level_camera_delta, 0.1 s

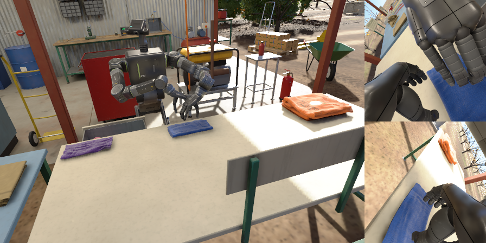R -36 608 1257, 10 95 -29, 97 -2 26, 69, tips 15 5 124, 21 89 125, 4 89 126, -13 89 121, -27 89 109. L 10 607 1160, 2 99 -14, 97 2 26, 69, tips 15 -5 124, 21 -88 125, 4 -88 125, -13 -89 121, -28 -91 109. Base. Camera 1516, -3 48 88, 100 6 0

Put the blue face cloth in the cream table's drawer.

R504501501500500500499t500500500i500500500m500500500r500500500l500502500 L505502501500500500501t500500500i500500500m500499500r500499500l500501500 B500500500
